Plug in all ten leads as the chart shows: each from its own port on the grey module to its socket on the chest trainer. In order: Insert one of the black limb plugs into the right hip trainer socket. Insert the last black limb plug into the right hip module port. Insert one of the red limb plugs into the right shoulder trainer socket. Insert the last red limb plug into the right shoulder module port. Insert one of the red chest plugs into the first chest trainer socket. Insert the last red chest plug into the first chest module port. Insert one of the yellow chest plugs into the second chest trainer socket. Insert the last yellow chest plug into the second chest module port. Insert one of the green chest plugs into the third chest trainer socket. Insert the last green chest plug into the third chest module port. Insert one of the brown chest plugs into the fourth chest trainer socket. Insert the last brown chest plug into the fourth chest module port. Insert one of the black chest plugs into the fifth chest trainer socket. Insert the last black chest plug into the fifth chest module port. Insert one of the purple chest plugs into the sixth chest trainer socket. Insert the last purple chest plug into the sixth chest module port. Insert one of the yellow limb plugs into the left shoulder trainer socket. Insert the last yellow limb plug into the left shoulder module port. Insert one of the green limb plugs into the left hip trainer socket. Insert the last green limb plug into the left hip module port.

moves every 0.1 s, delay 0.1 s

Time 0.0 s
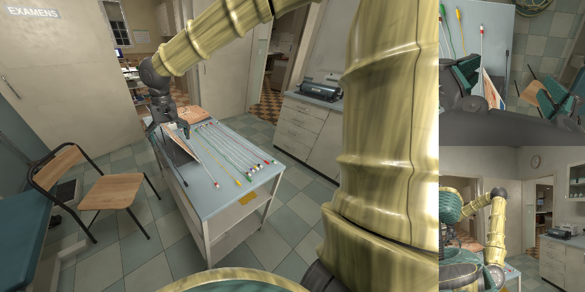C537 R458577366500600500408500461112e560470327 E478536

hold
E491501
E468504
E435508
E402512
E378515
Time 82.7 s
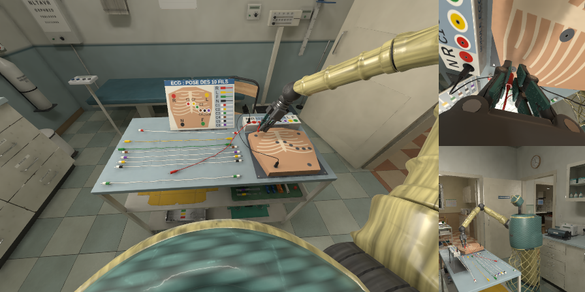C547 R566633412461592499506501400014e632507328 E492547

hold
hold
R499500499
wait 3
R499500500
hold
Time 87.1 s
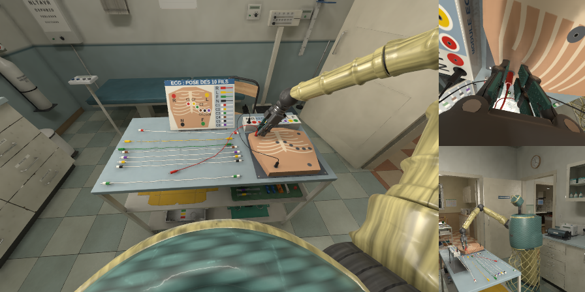C547 R564638411461592499507502400021e632508330 E492547

R507454500500501497500
R505445498500504493500
R500442495500509489500
R486448488499516485500e456445478
R473460481497523482500e449451483
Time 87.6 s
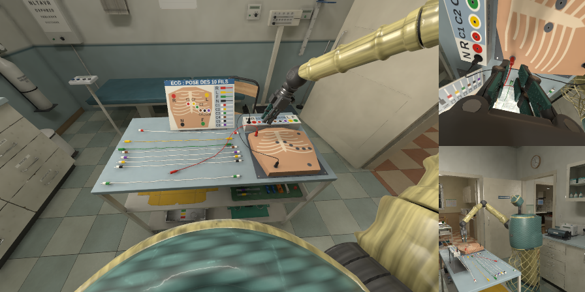C547 R567613410470595502499502400021e625490318 E492547

R467477478495526482500e444462493
R465491479495528484500e442472502
R464499481494528486500e434478508
R465501482492527487500e426482510
R464503483491527488500e426489511
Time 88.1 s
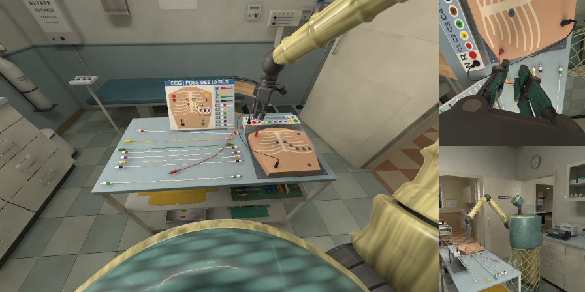C547 R553602400498600502458501409021e595471315 E492547

R464503484490528489500e432497513
R466504484488528490500e442504515
R466504484487528491500
R466504486486528493500
R466504486486529495500
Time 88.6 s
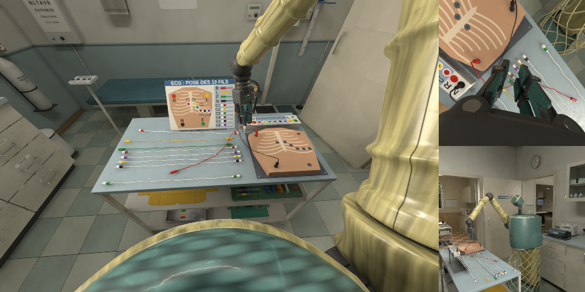C547 R532603390516596476415501448021e560469321 E492547

R468505487485529496500
R469506487484528498500
R469506487484528500500
R470506487485529501500
R471506488485529503500
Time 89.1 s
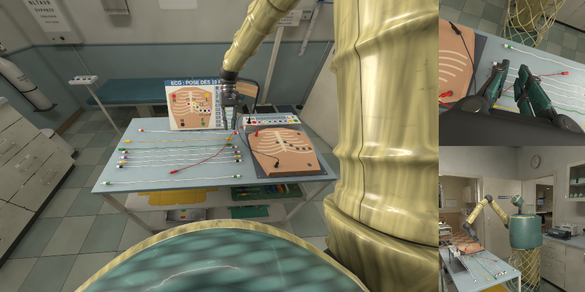C547 R514606382501584446400501499021e548478331 E492547

R472506488485529505500
R473506488485529507500
R473507487486529508500
R474507487488529509500
R474508486489529511500
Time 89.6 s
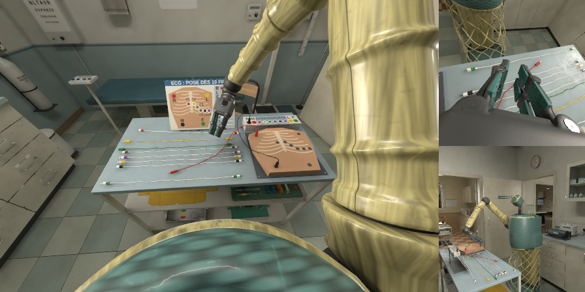C547 R498610375462565434414501551021e555485339 E492547

R471511484490530512500
R469515483491529513500
R463521480493526512500
R458528479496522510500
R456535479498514506500e512540527
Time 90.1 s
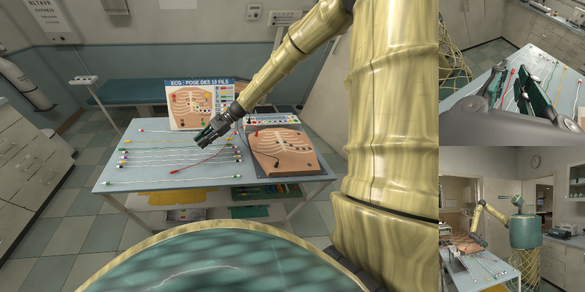C547 R481618366422543455450501587021e575494346 E492547

R458539481499507503500e492541528
R462539484
R468536487
R477527491
R485518494
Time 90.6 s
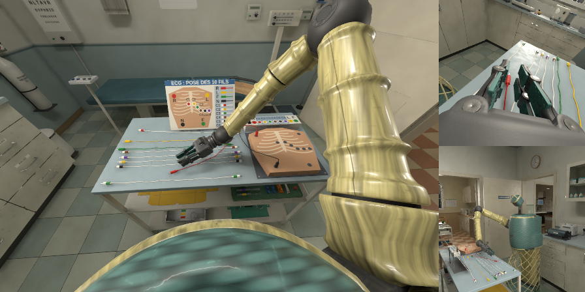C547 R459638356414537464461501592021e571516360 E492547

R492509497
hold
hold
hold
hold
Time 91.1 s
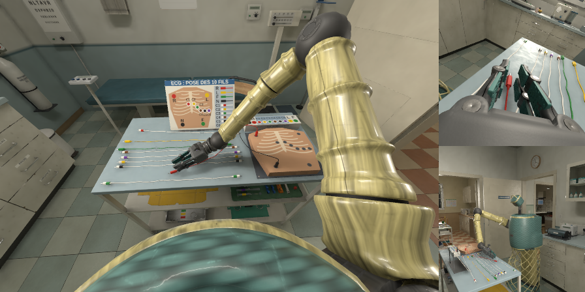C547 R455643354414537464462500592021e569521362 E492547

R500500501
R501500501
hold
hold
hold
R497504499501499500500
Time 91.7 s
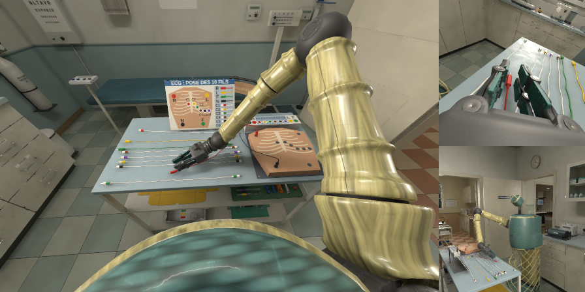C547 R455643354414537464462500592021e569521362 E492547

R494508497501498500500
R493510497500498500500
R494509498
R495507498
R495506498
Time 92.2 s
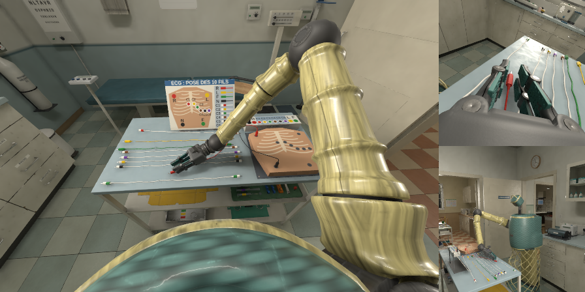C547 R453648353415537463460500591021e566525364 E492547

R495507499
R496507499
hold
hold
hold
R499501500500500499479
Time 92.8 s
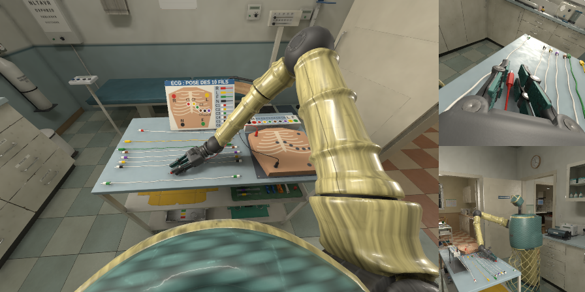C547 R451650353415537463460500591021e565528365 E492547

hold
hold
hold
hold
hold
R502492502e501490496
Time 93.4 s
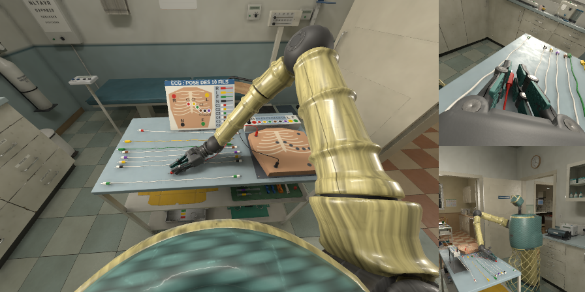C547 R451650353415538462460500591014e564528365 E492547

R504482503e503483493
R506469504501500500500e505470487
R508459506501500498500e507460481
R509450507503499492500e514450473
R509444507506498487500e515441464
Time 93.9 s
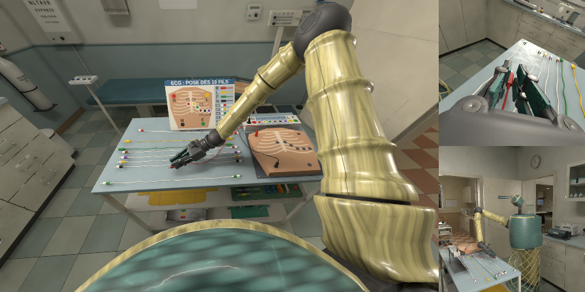C547 R454638355416539463460500592014e567515360 E492547

R509446508508494483500e496435456
R509452508509490480500e475435451
R510458510511485479500e457438448
R513463512513480479500e443446447
R518469514514476480500
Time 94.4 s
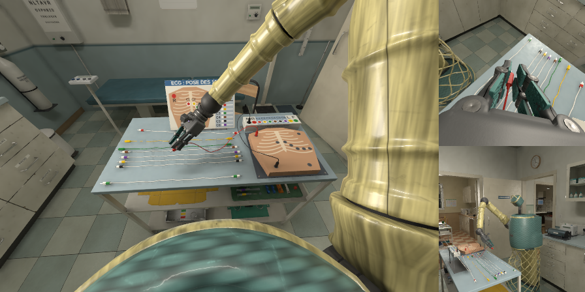C547 R459611360437568462448499585014e562482336 E492547

R520475515514474483500
R521481516514473486500
R523486516515473488500
R525489516516473489500
R527492516517472491500
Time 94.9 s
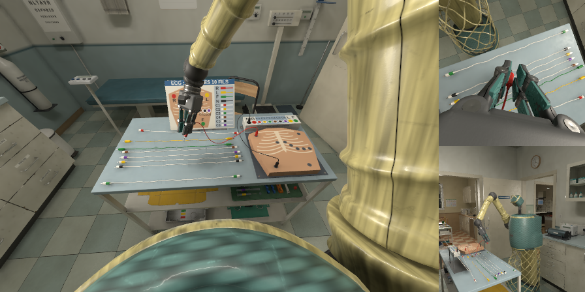C547 R470598368478591465414499552014e540468316 E492547

R529496517518472493500
R530499518519473495500
R531500518519473497500
R532501518519472499500
R533502519519472501500
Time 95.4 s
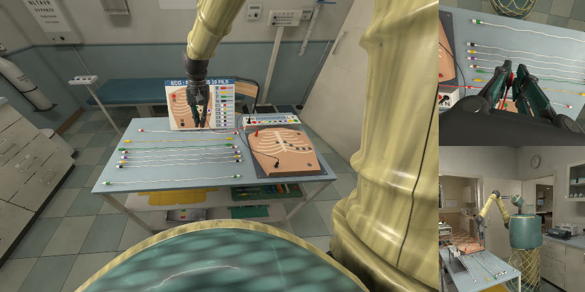C547 R486595378500600492400500503014e539461306 E492547

R533502520519473503500
R534502522518472504500
R536502523516471506500
R538502525513470507500e575510514
R539502527510469507500e580518518
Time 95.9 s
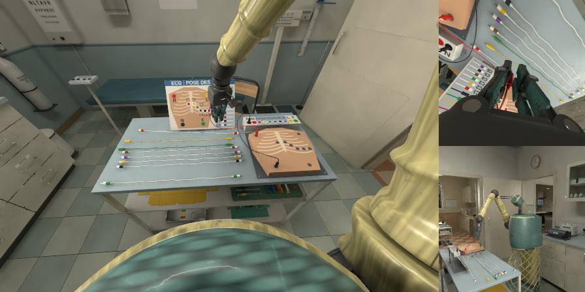C547 R505596389488597523412501452014e562458304 E492547

R539500529506469505500e581528521
R538499531503468503500e576535522
R538500532501468501500e566539523
R538499533501468500500e562546524
R540499535501469500500e558551524
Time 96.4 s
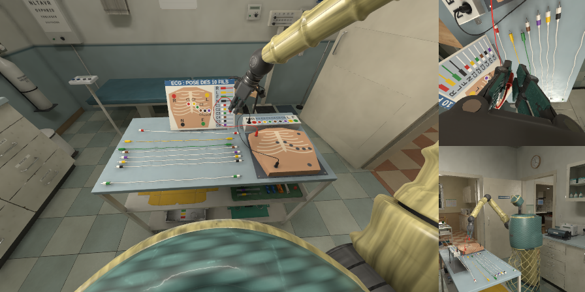C547 R525595405467592518455501411014e603474316 E492547

R544499538500470500500e548552525
R547499540500475500500
R548501540500483500500
R546510536500490500500
R542522533
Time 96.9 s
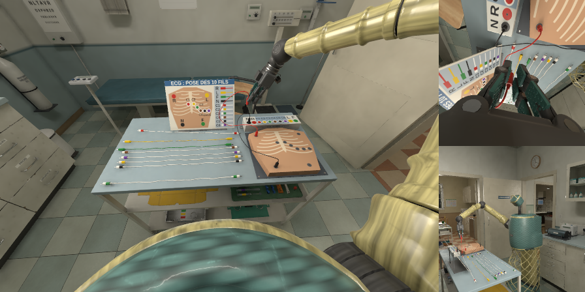C547 R549595426461592500503501400014e626500328 E492547

R533538526
R520551516
R508554507
R501547502
R498536500
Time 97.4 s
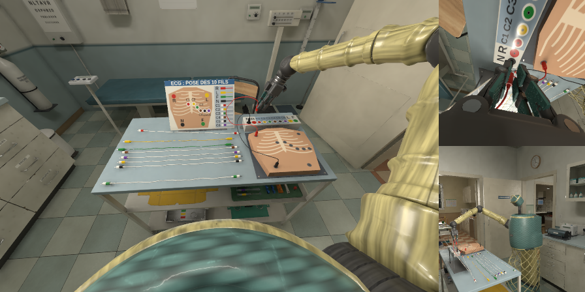C547 R564616439461592498507501400014e628516337 E492547

R498526499
R499515499
R499505499
hold
hold
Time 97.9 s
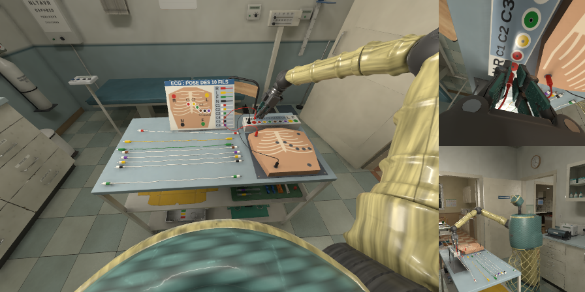C547 R564629439462592499506501400014e628521341 E492547

hold
R499500500
hold
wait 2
R499503499
R499507498500500499500
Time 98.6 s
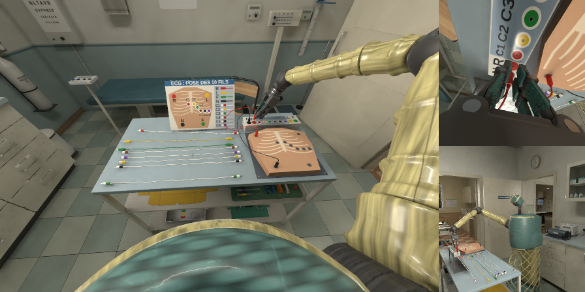C547 R564629439462592499506501400014e628521341 E492547

R500508498
R500507499
R499506500
R499505500
R499504500
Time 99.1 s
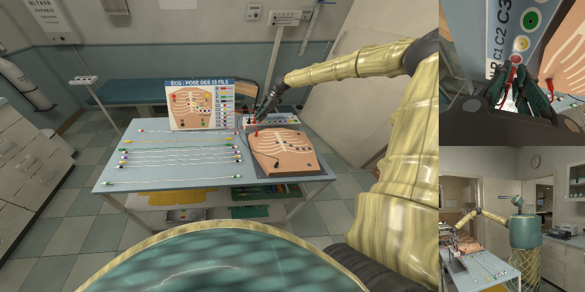C547 R564633438462593499506501400014e627522342 E492547

hold
hold
R500505499
R500507499
R500508499
R500509499
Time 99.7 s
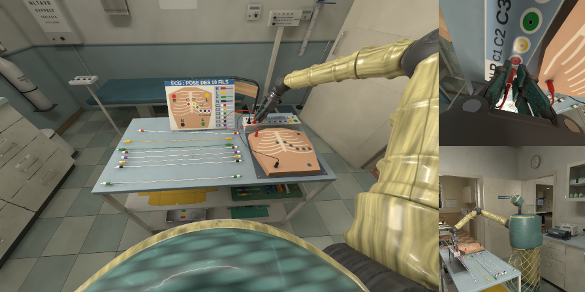C547 R564634438462592499506502400014e628523342 E492547

R500510499
R500511499500500499500
R500509500500500500500
hold
R500505500
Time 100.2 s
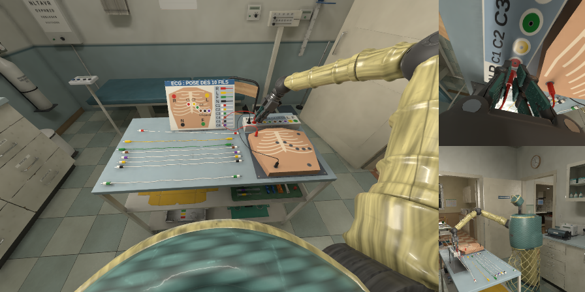C547 R565636439460592500506502400014e629525343 E492547

R499502500
R499499500500500498500e498498500
R499498500500500498500
hold
R499498500
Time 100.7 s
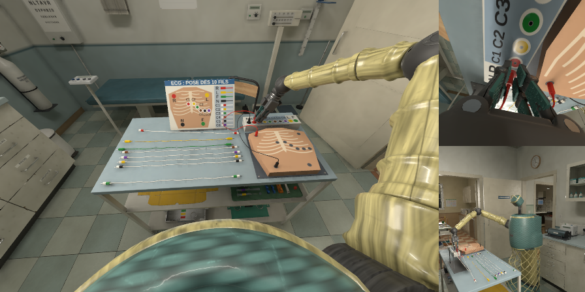C547 R564635438462592499506502400014e628524342 E492547

hold
R500498499500500500500
R500498499500500500510
R500498499500500500507
hold
hold
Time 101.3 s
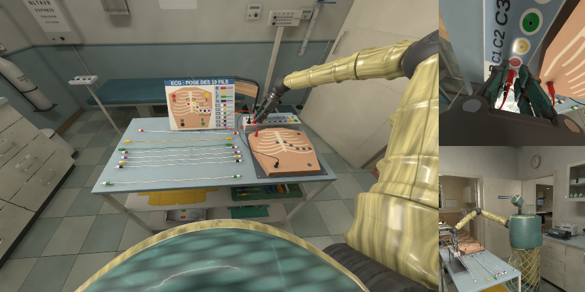C547 R564635438462593499506502400024e628523342 E492547

R500499500
R501490500
R503478500
R506464500
R507453500
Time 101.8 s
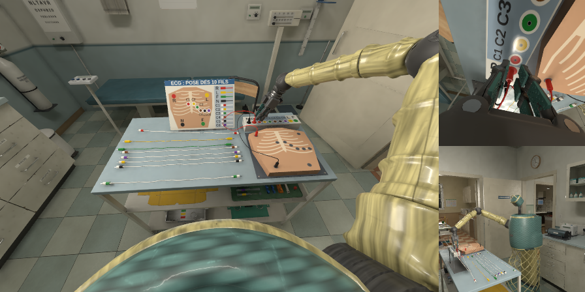C547 R565632438462593499506502400021e628521340 E492547

R501445498500501497500
R491444495500501493500e487465487
R476456493500501486500e475467495
R465471491500502479500e458466503
R457482491500502474500e440465510
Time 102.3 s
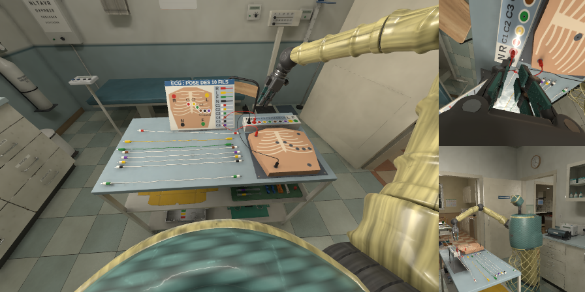C547 R563604437472596501505502400021e624506334 E492547

R451490490500502469500e430472517
R448498490500502467500e426486523
R449507490500502467500e425500528
R454515491500502468500e423508528
R460520493500502470500e417510524
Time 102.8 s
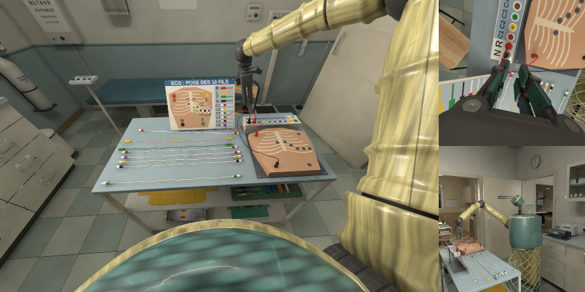C547 R541600432521598501502501400021e589495343 E492547

R464523493500501472500e413514520
R469529494499501472500
R474536495499501470500
R478545497499501469500e415550517
R481550497499500469500e423563516
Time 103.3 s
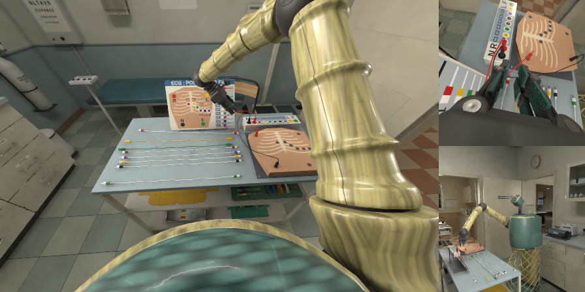C547 R522614428573569499499501400021e543506354 E492547

R486552497499499476500e441563513
R490550497500499485500e462554510
R495540498500500492500
R497529498
R498516499
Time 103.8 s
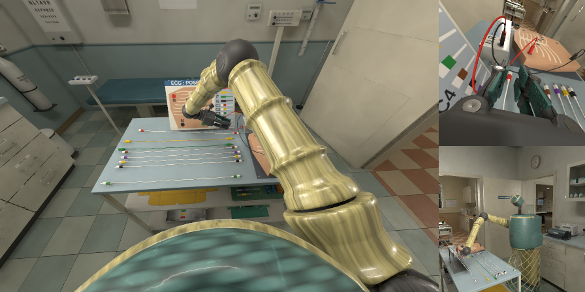C547 R515640427593537498498500400021e516535360 E492547

R499505499
hold
hold
hold
hold
hold
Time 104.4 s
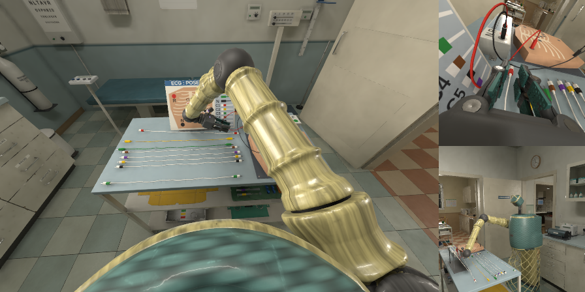C547 R514644427593537499498500400021e515539361 E492547

R501500499
hold
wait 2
R507505499
R514510499500501501500
R518511499
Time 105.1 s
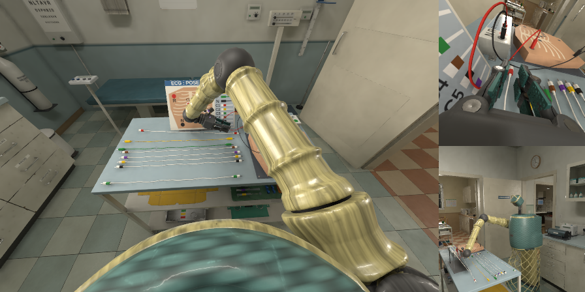C547 R516645426593537499498500400021e516539361 E492547

R519508499e513501505
R519505499
R518503499
R514503499
R508505499
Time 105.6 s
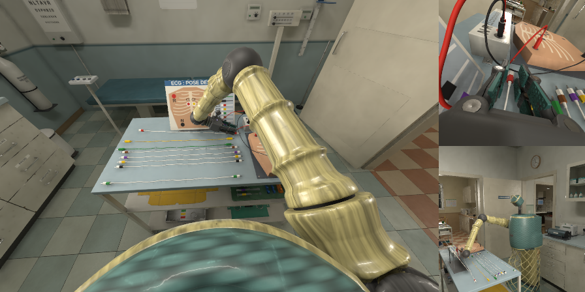C547 R526649426593538498498500400021e521538363 E492547

R503504500
hold
R500502500500500500490
R500502500500500500490
R500502500500500500482
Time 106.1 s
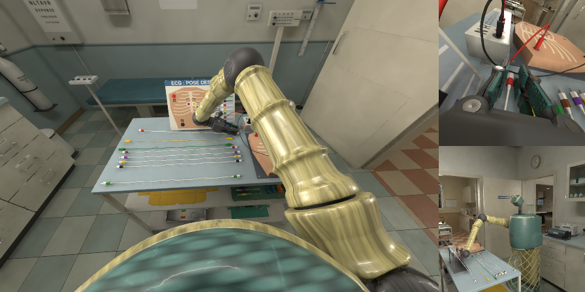C547 R528650426593538498497500400018e522539363 E492547

hold
hold
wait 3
R492499500
R483496500
R473487501e489499496
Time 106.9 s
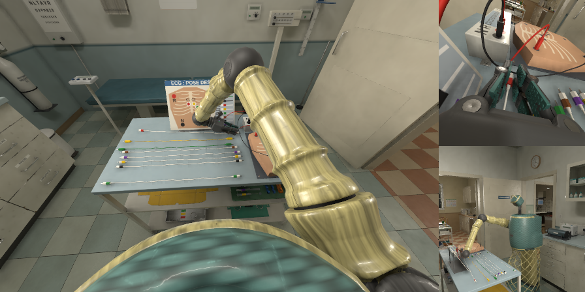C547 R527650426593538498497500400014e521539363 E492547

R470476501
R478461501
R488448500500501501500e501465488
R498440500500501505500e516453487
R507439500500500510500e528446486
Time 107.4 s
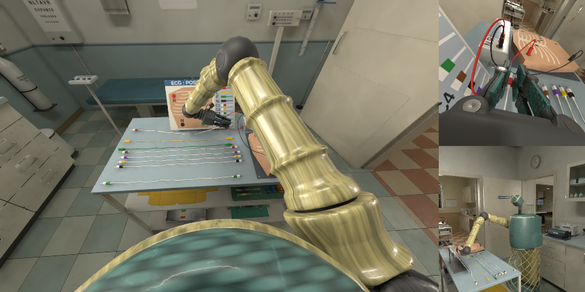C547 R515633426592538498498500400014e517530359 E492547

R517442500501500516500e547441484
R528447501501500521500e562440481
R540457501500500525500e559439472
R549469501500499528500e550441465
R554481502501499528500e547449464
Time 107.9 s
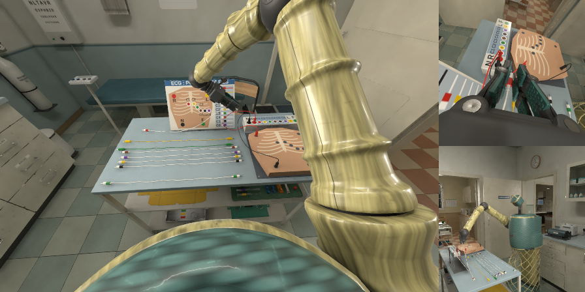C547 R526604426576565499498500400014e541498348 E492547

R558489502501499528500e549460467
R560497502500498528500e552471472
R561500502500498528500e557481477
R560501502500498528500e562490481
R559501501500498528500e566498483
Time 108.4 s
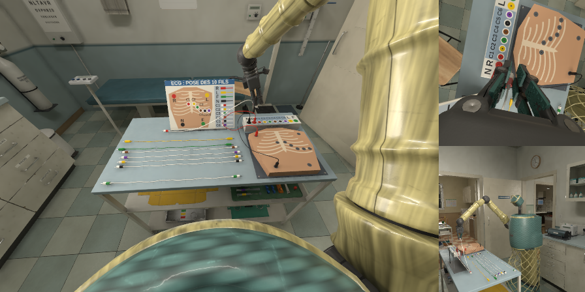C547 R558599428532595501501500400014e569479332 E492547

R559504495500498528500e569504483
R557506488500498527500e569508481
R546507475500497525500e562507478
R532508464499497522500e550504475
R516508462499498516500e534500478
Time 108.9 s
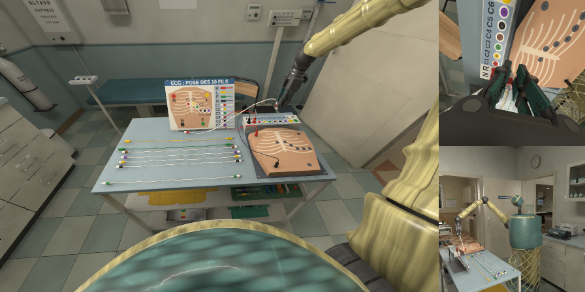C547 R586601425486599501504502400014e605480322 E492547

R504508466499499511500e526500481
R498512468499499507500
R497520468499499504500
R498533473499499502500
R498544480
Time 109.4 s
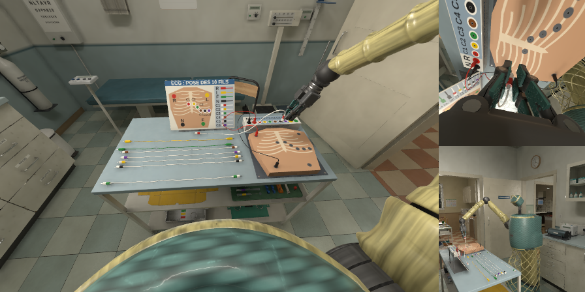C547 R592609404462593500506502400014e621481311 E492547

R498546488
R499541495e505518517
R500530498e502515515
R499520499e502511510
R499509500e502505505
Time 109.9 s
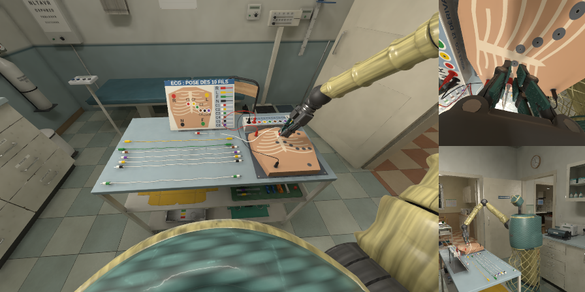C547 R592631398461592498507501400014e625490318 E492547

R499502500e501501501
hold
hold
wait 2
R500503498
R501506496
